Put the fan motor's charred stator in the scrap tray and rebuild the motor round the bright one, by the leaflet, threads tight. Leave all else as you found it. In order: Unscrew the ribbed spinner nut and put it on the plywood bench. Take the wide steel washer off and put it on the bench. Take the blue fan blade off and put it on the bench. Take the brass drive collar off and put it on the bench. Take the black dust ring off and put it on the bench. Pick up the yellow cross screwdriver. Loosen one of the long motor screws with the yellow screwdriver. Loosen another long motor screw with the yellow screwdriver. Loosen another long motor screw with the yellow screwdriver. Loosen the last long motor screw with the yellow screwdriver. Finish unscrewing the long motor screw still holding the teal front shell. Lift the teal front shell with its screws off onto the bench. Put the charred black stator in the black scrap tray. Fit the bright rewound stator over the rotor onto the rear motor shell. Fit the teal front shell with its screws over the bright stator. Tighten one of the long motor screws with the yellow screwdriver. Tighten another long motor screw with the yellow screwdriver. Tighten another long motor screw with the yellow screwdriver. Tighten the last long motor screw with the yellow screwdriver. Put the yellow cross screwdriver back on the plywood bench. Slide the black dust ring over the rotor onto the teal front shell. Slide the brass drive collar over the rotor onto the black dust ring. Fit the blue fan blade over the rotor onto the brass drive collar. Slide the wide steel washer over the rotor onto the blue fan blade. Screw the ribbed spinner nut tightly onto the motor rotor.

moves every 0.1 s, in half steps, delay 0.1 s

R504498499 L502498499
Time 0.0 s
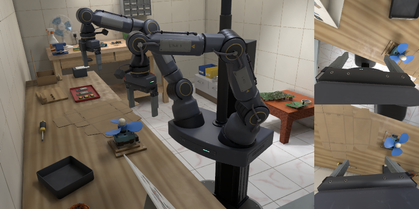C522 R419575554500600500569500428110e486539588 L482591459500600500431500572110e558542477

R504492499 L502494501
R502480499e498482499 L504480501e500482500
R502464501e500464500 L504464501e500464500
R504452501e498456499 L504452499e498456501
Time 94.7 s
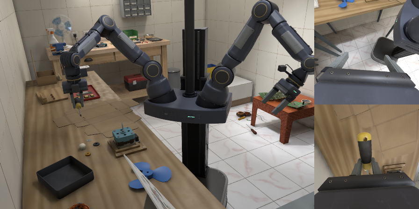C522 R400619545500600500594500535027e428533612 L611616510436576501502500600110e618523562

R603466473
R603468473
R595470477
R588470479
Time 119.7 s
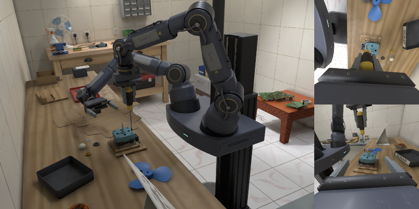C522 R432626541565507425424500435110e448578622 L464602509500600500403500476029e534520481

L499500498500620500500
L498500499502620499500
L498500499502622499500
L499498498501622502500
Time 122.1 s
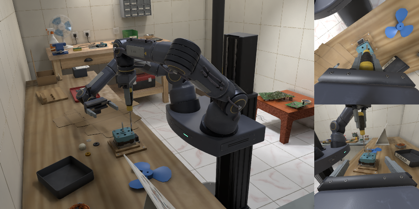C522 R432626541565507425424500435110e448578622 L464603510500600500460500409029e516546450

L504514499500518500500
L502510501500454500500
L502502501500404500500
L501502502500382500500e511472518
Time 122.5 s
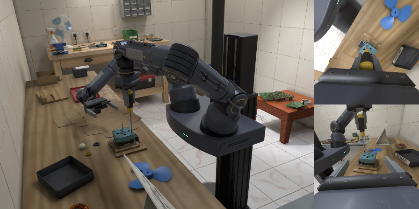C522 R432626541565507425424500435110e448578622 L465604510500600500453500412029e516546450

L501502502500376500500
L498502501500378500500
L498502501500380500500
L498502501500378500500
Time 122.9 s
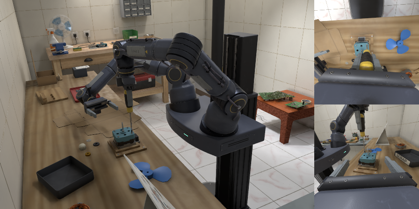C522 R432626541565507425424500435110e448578622 L464604510500600500549500413029e520537456

L500502500500378500500e512478522
L499502498500376500500
L499502498500376500500
L499502498500376500500
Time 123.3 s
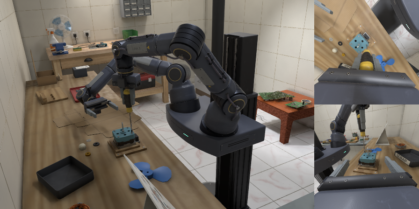C522 R432626541565507425424500435110e448578622 L463604510500600500596500472029e522533460

L501502496500376500500
L501502496500380500500
L501502496500378500500e510486522
L503502495498378501500
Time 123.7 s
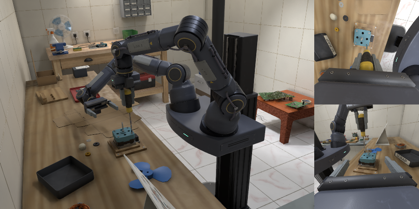C522 R432626541565507425424500435110e448578622 L463604510500600500574500567029e526528467

L503502495500378500500
L505502495500378500500
L505502497500378500500
L505502497498378501500
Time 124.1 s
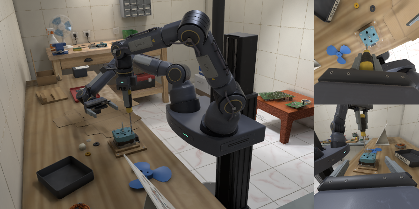C522 R432626541565507425424500435110e448578622 L463604509500600500494500600029e529524472

L506502498500378500500e507488521
L508502498500376500500
L508502498500380500500
L506502500500376500500
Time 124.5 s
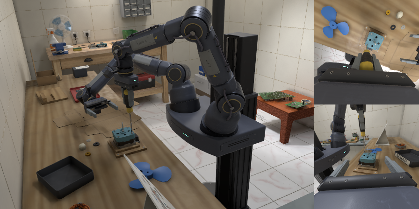C522 R432626541565507425424500435110e448578622 L464604509500600500418500558029e532521477

L506502500500376500500
L506502500500380500500
L504502501500378500500
L505502503500378500500
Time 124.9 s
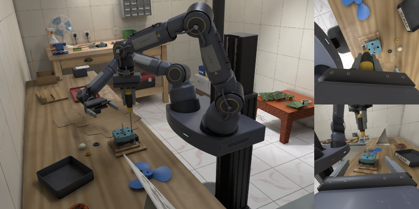C522 R432626541565507425424500435110e448578622 L464604509500600500404500472029e534519483

L503502503500386500500e502496524
L502502501500424500500
hold
L504502499
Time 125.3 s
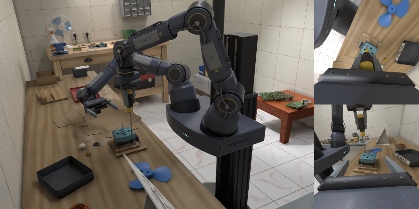C522 R432626541565507425424500435110e448578622 L464604510500600500441500419029e534518486

hold
L504500499
L502490499
L502482499500508500500
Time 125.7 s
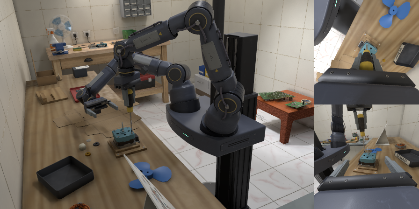C522 R432626541565507425424500435110e448578622 L465604510500600500441500419029e535518486

L503482497500548500500
L503492495500594500500
L501498496500616500500
L501500496500618500500
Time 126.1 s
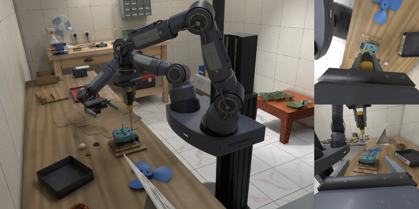C522 R432626541565507425424500435110e448578622 L464602509500600500411500454029e534519483

L499500498500622500500
L499500498500620500500
L499498498500620500500
L499498498500622500500e486514469
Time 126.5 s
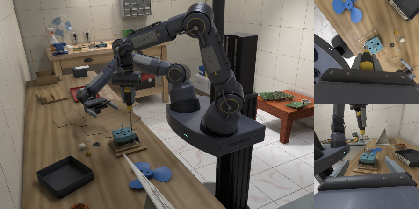C522 R432626541565507425424500435110e448578622 L464602509500600500405500530029e533520479

L498498499500620500500
L498500501502620499500
L501500502502618499500
L501500502500620500500
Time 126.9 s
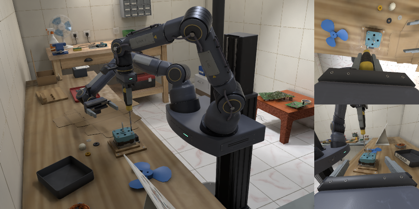C522 R432626541565507425424500435110e448578622 L463602509500600500475500597029e529524472

L501498502500620500500
L503498503500620500500
L503500503501618502500
L505500503501622502500e485522473
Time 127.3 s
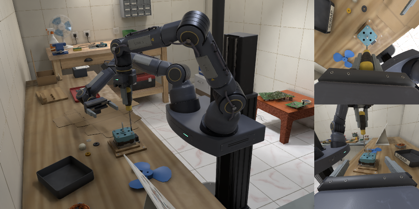C522 R432626541565507425424500435110e448578622 L463602510500600500560500580029e527527467

L504500501500622500500
L504500501500618500500
L505498503500620500500
L507498502500622500500
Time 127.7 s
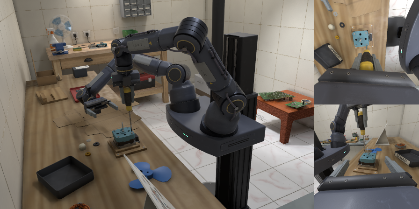C522 R432626541565507425424500435110e448578622 L463602510500600500600500503029e524531462

L506498500500622500500e482526472
L506500498501622502500
L508500498501618502500
L508500498500620500500
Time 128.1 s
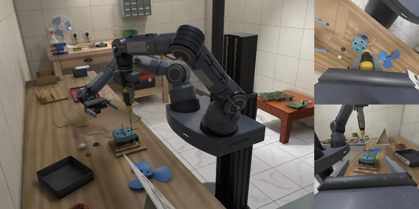C522 R432626541565507425424500435110e448578622 L464602510500600500565500424029e521537456

L505498497500620500500e481534476
L505500497500622500500
L505500497500620500500
L505500497500614500500
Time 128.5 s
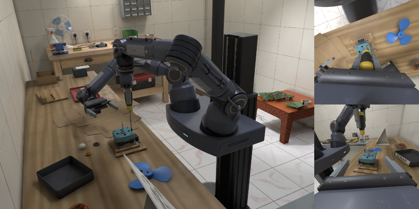C522 R432626541565507425424500435110e448578622 L464603510500600500492500400029e518542453

L503508497500572500500
L501514498500518500500
L502510501500454500500e501498502
L502502501500404500500
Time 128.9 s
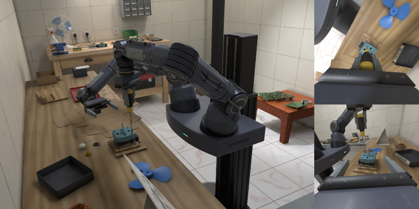C522 R432626541565507425424500435110e448578622 L464604510500600500446500416029e516546450

L501502502500382500500
L501502502500376500500
L501502502500376500500
L500502500500378500500e512476522
